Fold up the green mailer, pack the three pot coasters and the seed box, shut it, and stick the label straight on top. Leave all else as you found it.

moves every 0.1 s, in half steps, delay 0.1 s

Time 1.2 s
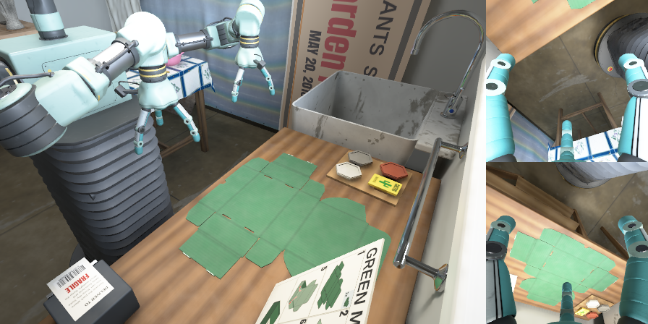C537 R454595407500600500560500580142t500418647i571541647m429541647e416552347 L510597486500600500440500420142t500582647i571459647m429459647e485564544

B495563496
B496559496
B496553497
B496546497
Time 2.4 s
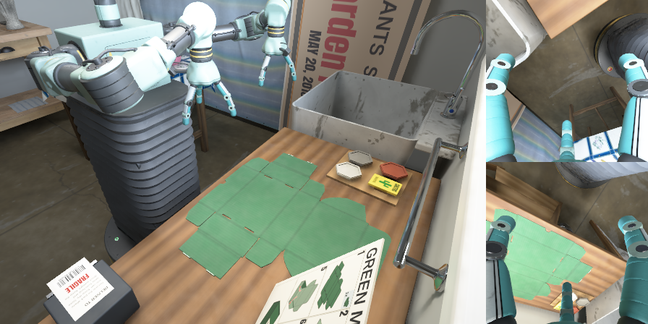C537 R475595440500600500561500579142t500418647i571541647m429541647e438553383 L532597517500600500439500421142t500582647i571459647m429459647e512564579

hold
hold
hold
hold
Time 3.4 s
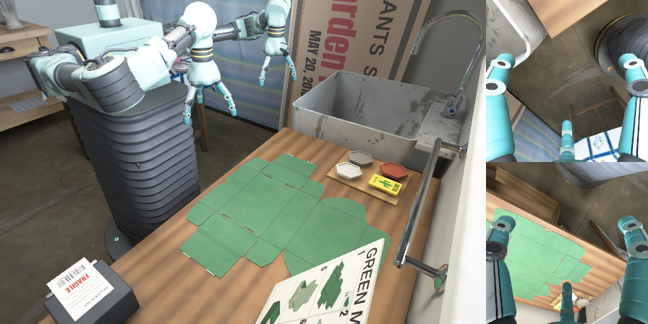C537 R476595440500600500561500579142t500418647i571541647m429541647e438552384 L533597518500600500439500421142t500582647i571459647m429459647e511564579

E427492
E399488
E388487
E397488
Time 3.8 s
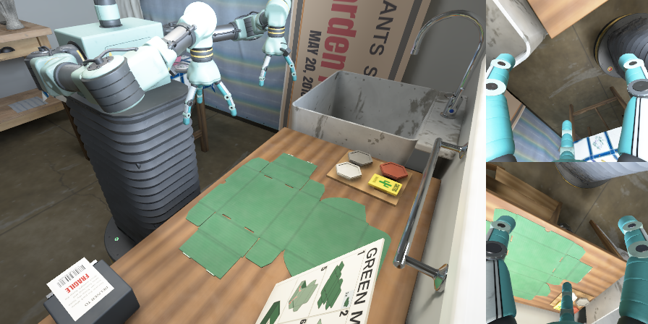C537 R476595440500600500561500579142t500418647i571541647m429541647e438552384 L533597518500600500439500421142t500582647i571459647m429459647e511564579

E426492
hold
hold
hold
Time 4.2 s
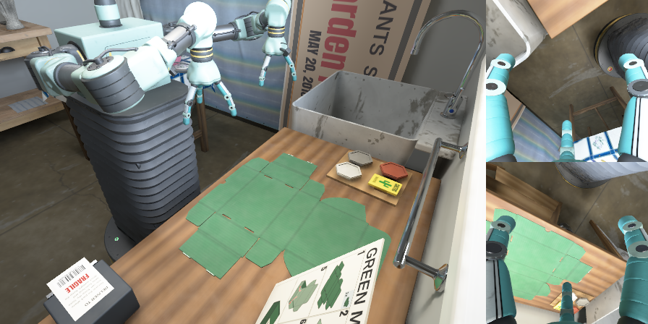C537 R475595440500600500561500579142t500418647i571541647m429541647e438552384 L533597518500600500439500421142t500582647i571459647m429459647e511564579

hold
hold
hold
R509498465501504493500t500502500i499499500m501499500 L508498464493484505500t500498500i498501500m502501500e515502474
R523500432502508486500t500505501i494497502m506497502 L520500429486470506500t500495502i494504503m506504503e532506448
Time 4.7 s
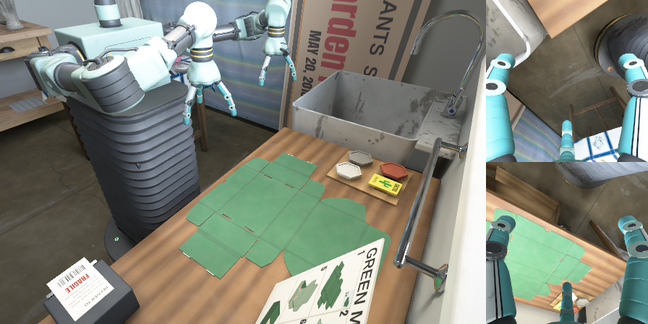C537 R476595440500600500561500579142t500418647i571541647m429541647e438552384 L533597518500600500439500421142t500582647i571459647m429459647e511564579

R536502399503514479500t500516505i479488506m521488506 L532500395479456511500t500484504i479512506m521512506e544518427
R541502381503516476500t500504499i497498499m503498499e458518454 L537502377477448514500t500496499i497502499m503502499e547530414
R544502376503516473500t500500498i501501497m499501497e435524437 L538502370474444514500t500500498i502499497m498499497
R545500377503516473500t500496497i506503496m494503496 L538502370474442514500t500503497i506496496m494496496
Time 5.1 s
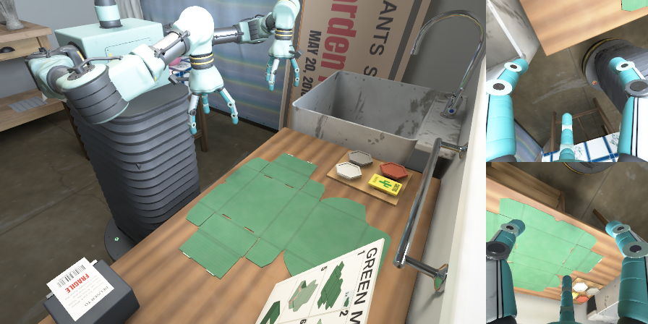C537 R481595427509600501566493575124t500428649i560534649m440534649e432554377 L537597503495599490457489410124t500572648i560466650m440466650e516566571

R544504378503516473500t500501499i500500498m500500498 L538502370474442514500t500499499i500500498m500500498
R544504378503516473500t500506501i493496501m507496501 L539502369474442514500t500495501i493504501m507504501
R544502376503516473500t500519502i477487502m523487502 L537502367474442514500t500482502i477513502m523513502
R544504376503516473500t500505500i496498500m504498500 L537504367474442514500t500495500i497502500m504502500
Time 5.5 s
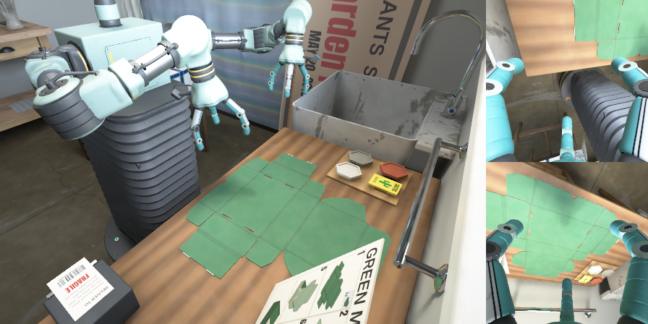C537 R488596411521598501570484570126t500428647i561535647m439535647e422558368 L543598486493597477483476404127t500572647i561465647m439465647e522572557

R544504376503516473500 L537504367472442513500i502499499
R542510380503516473500t500495498i506503498m494503498 L538506370472442513500t500505498i505497498m495497498
R541518384503516473500t500499499 L535512373472442513500t500500499e504560396
R539528390503516473500t500502500i497498500m503498500 L534520378474442514500t500496500i495503500m505503500e497562401
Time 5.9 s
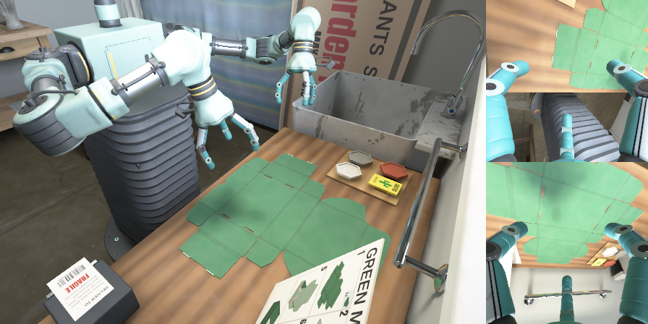C537 R496597390536593501572472563113t500434647i555532647m445532647e415563363 L550599463495592461517462409114t500567647i555468647m445468647e525579543

R536542396503516473500t500505500 L531532383474442514500t500482500i479512499m521512499e492562413
R532552403503518473500t500510501i489494501m511494501 L532544389474442514500t500493500i496502500m504502500e487562424
R530568412503518473500t500503500i498499500m502499500 L528558396472442513500t500498500e482566442
R526580419503518473500t500502500i497498500m503498500 L527572403472442513500t500501500i505497500m495497500e477572450
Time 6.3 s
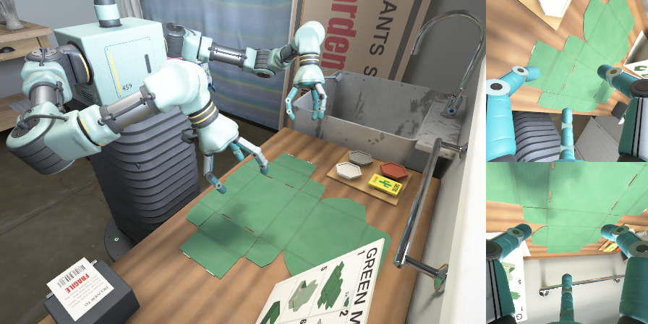C537 R503603375548588499573461556099t500441647i549528647m451528647e409572360 L555604445502586449545453424090t500555647i545474647m456474647e524588530

R525594426503516473500t500501499i500500499m500500499 L523588411471442514500e473576458
R524602431503516473500i497498499m503498499 L520598417473442516500i497502500m502502500e469578462
R523608435503516473500t500504500 L519606421473442516500t500497500i496502500m504503500e467576465
R522610436503516473500t500505500i496498500m504498500 L520608424474442514500t500487499i484509498m516509498e465572464
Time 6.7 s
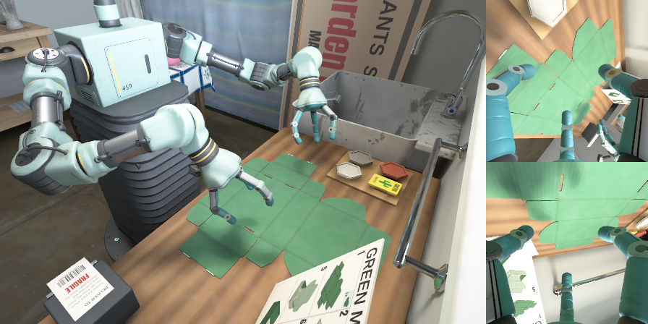C537 R507617363559581496571450549095t500442646i547527646m453527646e405585360 L560617431513579439568449448094t500556647i547473647m453473647e521598523

R519606442503516473500 L517602430475446513500t500496500i498501500m502501500e468560464
R517594448501514477500t500503500 L513590437478452510500t500496500i496503500m504502500e468554461
R511566464502510483500t500502500 L509562457483466507500t500503500i506497500m494497500
Rt500503500i494496500m506496500 Lt500502500
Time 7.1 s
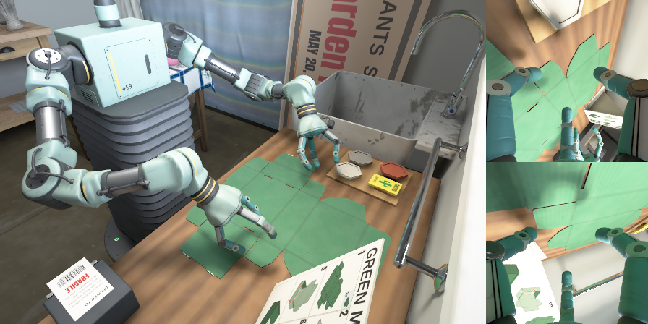C537 R510631355568573493568441544088t500447646i544526647m455526647e401600364 L563630421523573436582449472079t500549647i540476647m459477647e516608519

R501514493t500511499i484491498m516491498 L502512491
Rt500501500i501501500m499501500
hold
hold
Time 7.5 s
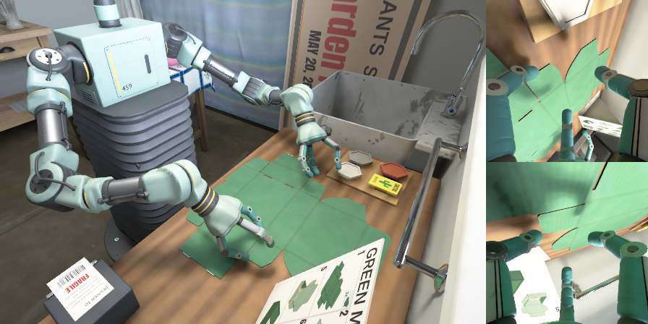C537 R511636353571570491567438542074t500452646i538522646m462522646e400604365 L564635418528570435584449481085t500551647i544475646m456475646e514611517

Ri504502500m496502500
hold
R497494503 L496496502
L496494502
hold
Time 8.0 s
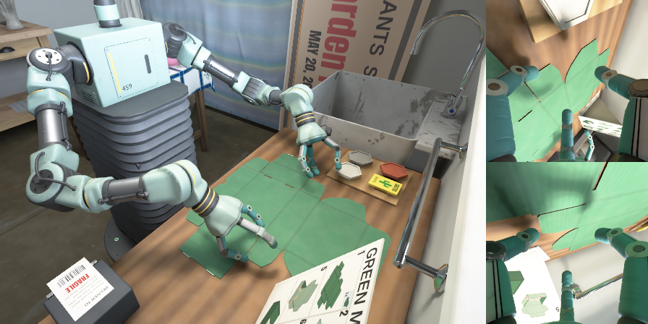C537 R511636353571570491567438542085t500449646i544525647m456525647e400604365 L564635418528570435584449482086t500551647i544475646m456475646e514611517

hold
hold
R496502499 L494504500
R494510495 L491512498
R494516495 L490518496
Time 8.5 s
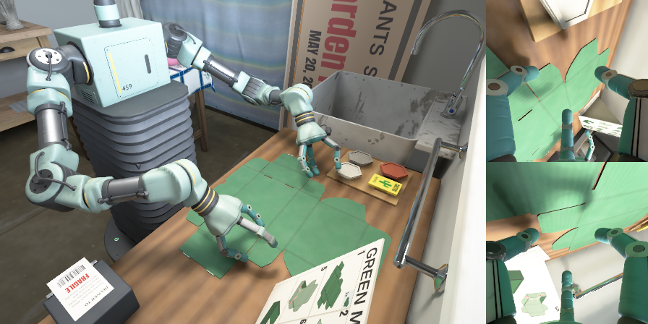C537 R511636353571570491567438542085t500449646i544525647m456525647e400604365 L563635418528570435584449482086t500551647i544475646m456475646e514611517

R494518498 L491520498501500501500
L494514500
hold
hold
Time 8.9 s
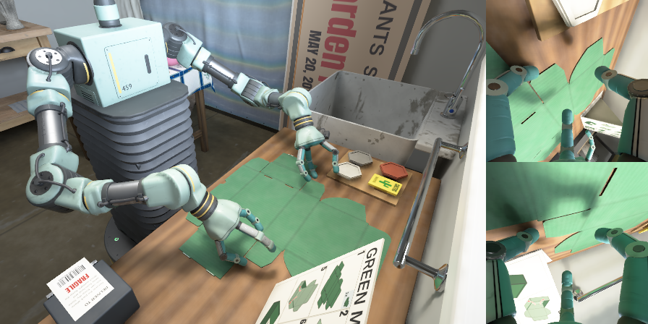C537 R511639352571570491567438542085t500449646i544525647m456525647e399605366 L562638418528571435585450481086t500551647i544475646m456475646e513613516

R499498501
hold
hold
R499500501
R499502501 Li500499501
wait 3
R497500513 L489498501
R490500523500500503500t500498501 L475496502501500501500i501499500e503496505
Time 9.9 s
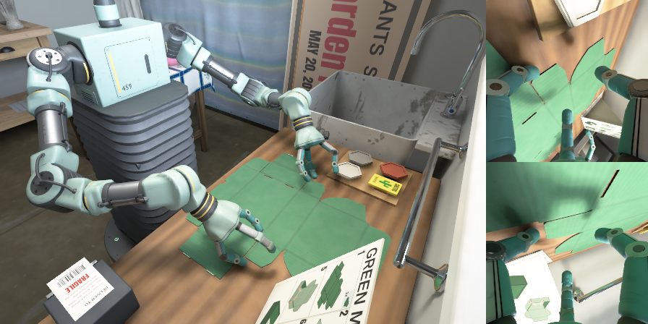C537 R511639352570570491567439542085t500450646i544525647m456525647e399605366 L562638418528571435585450481085t500551647i544475647m456475646e513613516

R478500537500500506500 L461496508504500501500e508490518
R463500545501500508500 L449496519506500502500
R445500553502500510500t500497500 L435498531507500504500i501498500
R430500558504500511500t500496500 L423500541509500505500
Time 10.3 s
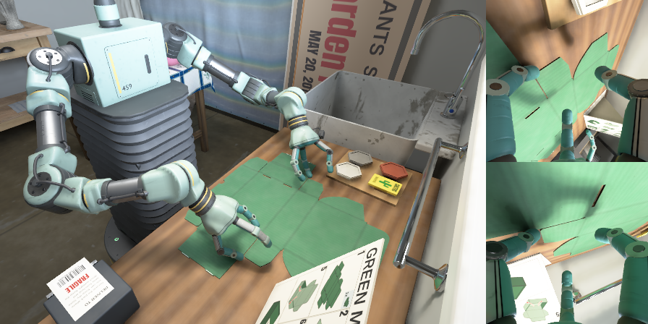C537 R508639356569572491568440542084t500451647i544525647m456525647e398606365 L557638419527573437585451480085t500551647i544475647m456475646e514612519

R419502562504500511500 L414502549509500505500
R413502562502500510500 L410502554507500504500
R410502562 L411500555
R414502560e436504488 L415500553503502503500
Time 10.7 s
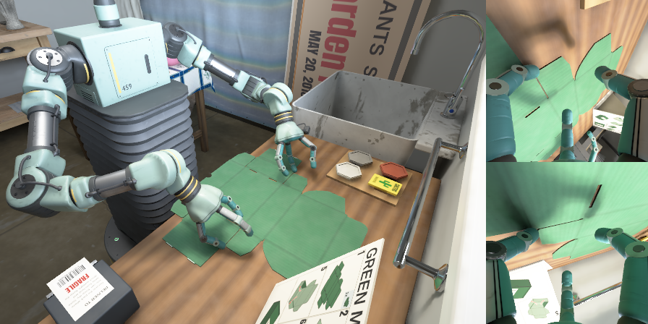C537 R496639365565576491571444542086t500449647i544525647m456525647e390606363 L545638426526576440586453478086t500551647i545476647m456475646e514613526

R424502553e441502491 L426500547i500497499
R437502543 L439498539
R457502531 L461500526i499496500
L477498514
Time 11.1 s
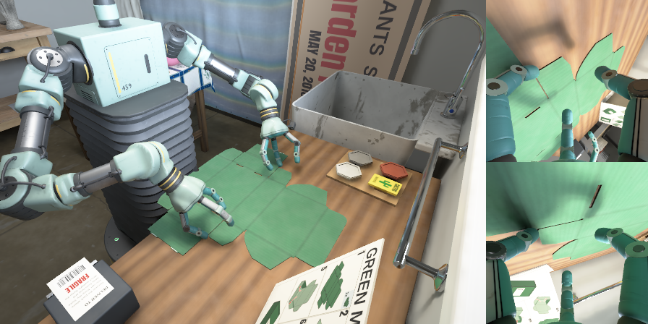C537 R486639372564576491572445542086t500449647i544525647m456525647e381606361 L534639433525577441586454477086t500551647i545475646m456475646e513614534

Rt500498499
hold
R499500504503500500500
Rt500498500
Li499496500
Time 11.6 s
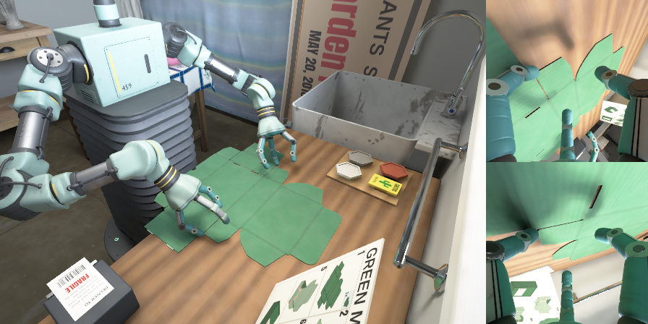C537 R484640373564577491572445542086t500449646i544525647m456525647e379606361 L533639434525577441586454477086t500551647i544475646m456475646e513614536

R499498501t500498501 L499498501
R499494492507504495500 L506494500
R503486479511508491500t500497501i501501500m499501500 L513486501t500499500i498498500m501500500
R505482467513510485500 L513466501498502506500t500495500i494503500m506503500
R507478458515512484500i502501500 L506446500495506509500t500490499i488509499m513507499
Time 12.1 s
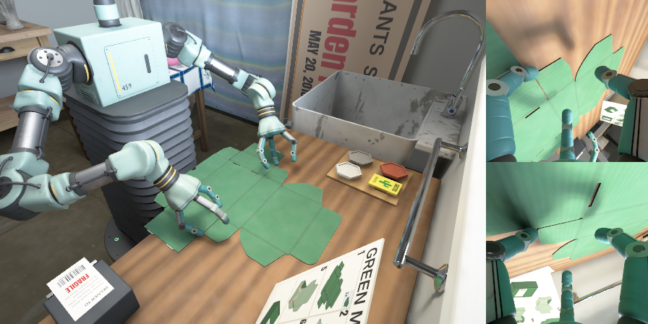C537 R484639373565576492572443540087t500448647i544525647m456525647e378606361 L533638434525577441586455477086t500551647i543473646m456475646e513614536

R510478458516512482500t500501500 L482444503494510513500t500481497i477515495m524514495
R512478460516512482500i501500500m499500500 L451456504491512516500t500499500i500501500m500500501
R515480462516510482500 L414476507491516519500t500506501i508496501
R516484464516510482500 L389488508490518523500t500506501i509495502m491495502
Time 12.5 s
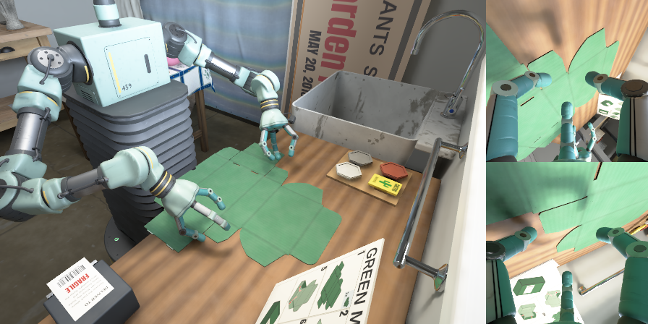C537 R485636367570572494569435532089t500446647i545526647m455526647e375608362 L533632434519576439587458475052t500537645i528484644m472484644e515611536

R518486465516508482500 L369496509489520525500t500501500i504498501m496498500
R518490468517508481500m499501500 L358498510489520528500t500497500i498501500m501501500
R519492466517508481500 L352500510487522526500t500494499i492505498m509505498
R519494466517508481500i501501500 L352502510489520528500t500497500i497501500m503501500
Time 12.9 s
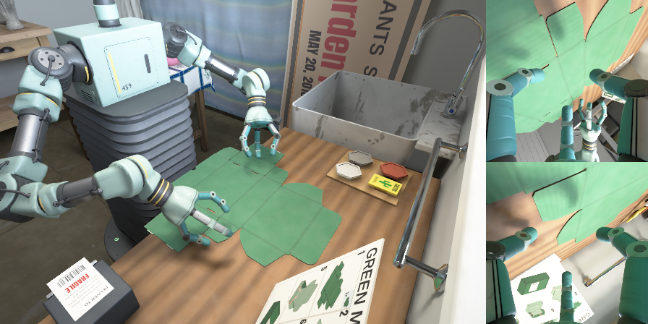C537 R488634361576565497564426521089t500447647i545526647m455526647e375610363 L514630435503574433589468469070t500543646i537479646m463479647e512615539

R522494466517508481500 L356504509493518532500t500494499i493504499m507504499
R524494467517508481500 L363508507498514536500t500485497i483510495m516509495
R525496469517508481500e513518512 L370512505502510540500t500499500i499501500m502501500
R525496469516508482500t500499500m499500500 L378516504505508539500t500491498i490506497m511507497
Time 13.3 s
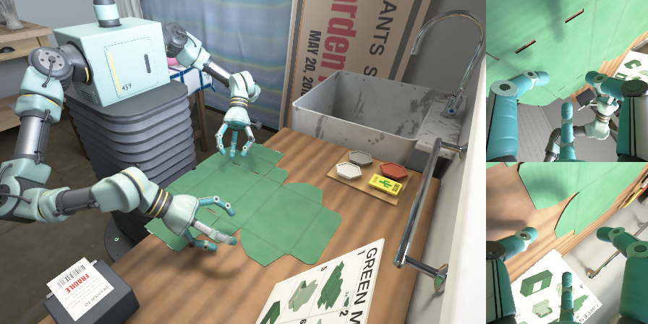C537 R492633356582557499557418512090t500447647i546527647m454527647e375614365 L492631436486570430590480461049t500534645i528484645m473484645e507621539

R525496472516506482500 L394522505506508535500t500504502i507496503m493496503
R525496474513504482500 L415528505505506528500t500501502i504498502m495497502
R528498477510496482500 L445538505503504518500
R530500478506490481500 L469546505t500502501i502499501m499499501
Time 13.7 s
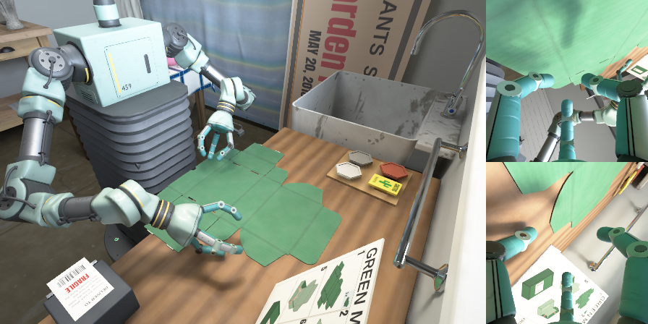C537 R496633351587549501549413503091t500446647i546527647m454526647e377616367 L475634437470568433590498457046t500532646i527485645m474485646e502628537

R533500478503484481500 L489546504t500496499i495503499m506504499
R533500478502482483500 L497544503t500497500i498501500m502501500
R533500481502482483500 L501540501t500490497i489506496m510506496
R530498484500484484500 L504536501t500500501i500500501m500500501
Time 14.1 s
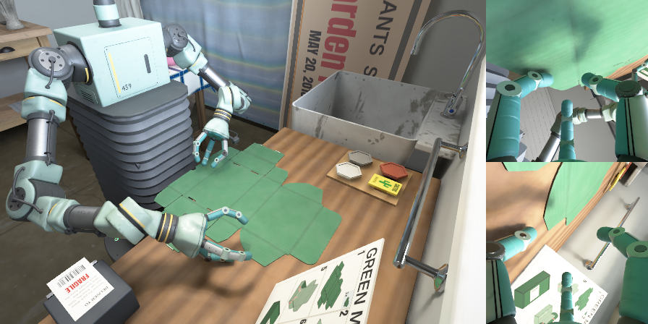C537 R501633348591541508541409503091t500446647i546527647m454526647e382617368 L471641437466567434590502457044t500531646i526485646m475486646e497632539

R522496490 Li503499502m498499501
L501514501t500504501i507497503
R504496501500498497500 Li506497502
Li505498501
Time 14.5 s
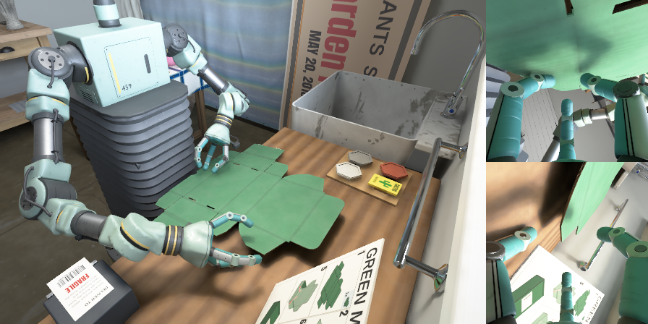C537 R505633346593535515535406505091t500446647i546527647m454526647e387617369 L472646437466567434590502457042t500530647i524486646m475486646e496633541

Li505498501
R499498501
hold
R502498504 Li503500501
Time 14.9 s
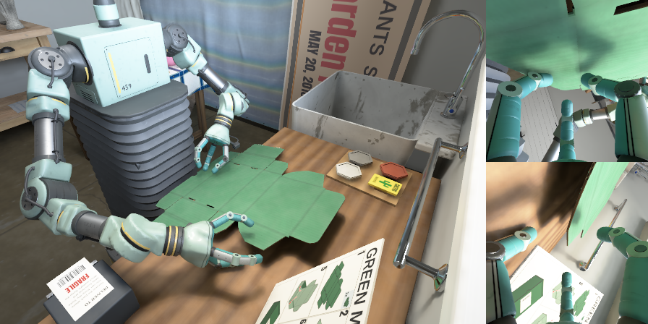C537 R505633346593534515534406505091t500446647i546527647m454526647e388617369 L472646437467567434590502457045t500530646i526484647m474485646e495634541

R512496516499494499500
R526496534498488496500
R538496547497482495500
R547496555497480495500 Li502500500
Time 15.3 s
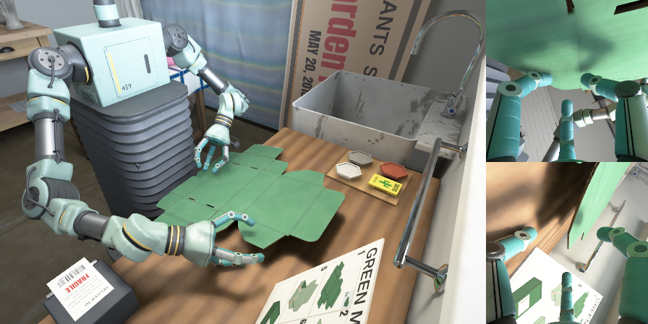C537 R506633347593534516534406506091t500446647i546527647m454526647e389617370 L472646437467567434590502457045t500530646i527484647m474485646e495634541

R547498555497480495500
R544496553497482495500t500504500i496498500m504498500 L499494501t500498500i498502500m502501500
R531496538t500511500i491495500m509495500 L500476500t500494498i490506497m509505497
R516498525497492497500t500508499i489494499m511494499 L501454499501498501500t500485495i480512491m519511492
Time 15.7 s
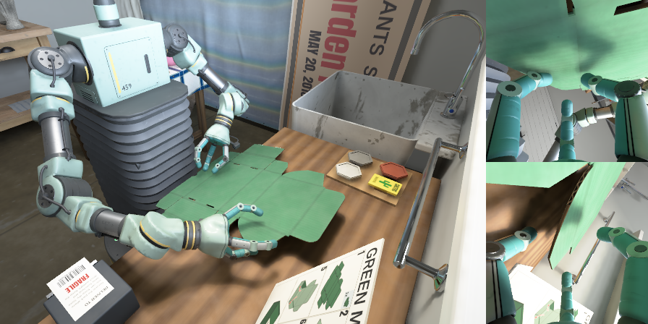C537 R513633355592532524530405510091t500446647i546527647m454526647e396617372 L472646437467567434590502457045t500530646i527484647m474485646e495634541

Rt500502500i498499500m502499500 L509448492504490504500t500477490i471517483m528516484
R499498504499496499500t500504500i496497500m504498500 L515454486506482508500t500477489i473516482m527515482
R497500503t500516497i483490496m518490496 L521470479509470514500t500486494i485509491m515509491
Rt500527492i469482488m532482488 L528484474512462516500t500512508i513491510m487491510
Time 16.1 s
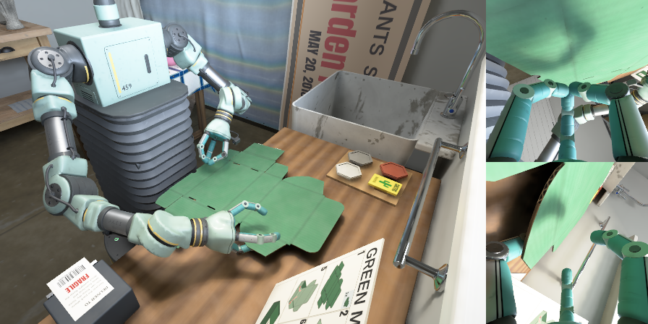C537 R516633358591531528528405513074t500454647i538522646m462522646e399617373 L473641436467567434591504459000t500511639i506498637m494498637e498631538

R497500503499498499500t500498501i503502501m497502501 L531492471514458520500t500512507i511492509m490493508
Rt500487503i514508504 L534496468514456520500t500509505i511492507m489492507
Rt500483504 L534498468514454520500t500502502i505497503
R496498502499498499500t500491501 L534498468515454519500t500519504i500500502m499499502
